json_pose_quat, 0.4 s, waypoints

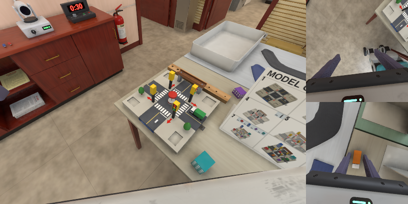R 294 -795 829, -14 -16 -98, -74 67 0, 46. L 341 334 1163, 0 0 -100, 0 -100 0, 128. Base. Camera 143 -9 1346, 60 -8 -80, -13 -99 0
{"right": {"position": [0.294, -0.795, 0.829], "rotation": [0.098, 0.402, -0.909, 0.044], "gripper": 0.046}, "left": {"position": [0.341, 0.334, 1.163], "rotation": [0.000, 1.000, 0.001, 0.000], "gripper": 0.128}, "base": [0.000, 0.000, 0.000]}

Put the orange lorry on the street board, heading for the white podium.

{"right": {"position": [0.295, -0.795, 0.828], "rotation": [0.097, 0.403, -0.909, 0.043], "gripper": 0.000}}
